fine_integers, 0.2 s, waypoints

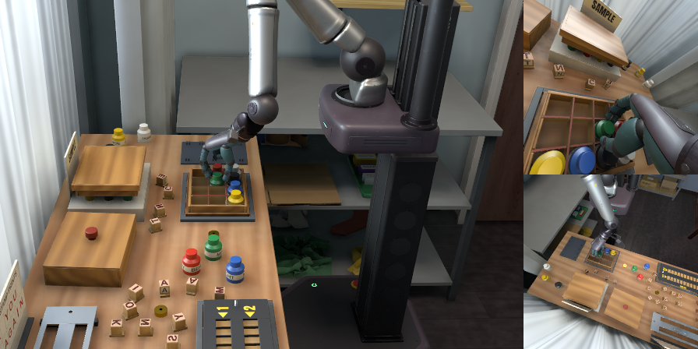R 429 84 858, 0 0 -100, 87 -49 0, 31, tips 15 23 125, 24 69 125, 7 69 126, -10 42 58, -22 40 53. Base. Camera 465 1538 1693, -9 -86 -50, -100 8 5
42893,8413,85764,-27134,-15809,11,3133,1450,2298,12457,2376,6918,12503,654,6945,12551,-1024,4163,5783,-2173,4044,5272,0,0,0

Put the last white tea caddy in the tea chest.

42921,8402,85840,-27165,-15761,62,3282,1461,2222,12457,2372,7077,12546,653,7106,12548,-985,4123,6084,-2137,3919,5699,-56,57,1
